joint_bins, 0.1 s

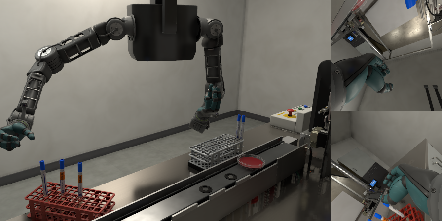R joints -2 68 -26 68 53 36 107, 560 -608 1069, 80 60 -2, 60 -80 5, 34, tips 15 22 124, 24 71 125, 7 71 125, -10 40 66. L joints -4 10 -39 90 29 65 143, 432 79 1158, 8 -2 100, -99 9 8, 30, tips 15 -24 124, 23 -70 125, 7 -69 125, -10 -41 66. Torso joints 510. Base. Camera 1466 -450 1398, -91 29 -28, 30 95 1

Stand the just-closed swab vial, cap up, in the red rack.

done
